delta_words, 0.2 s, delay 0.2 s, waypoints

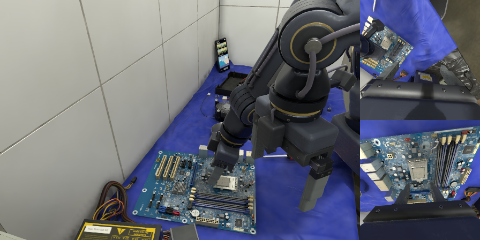R 63 503 497, -31 95 7, -23 0 -97, 52. L 144 315 300, 0 100 0, 35 0 -94, 110. Camera 546, -3 56 83, 100 5 0

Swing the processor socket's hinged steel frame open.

R left 1 down 13 tipaway 0 L near 1 tipaway 0
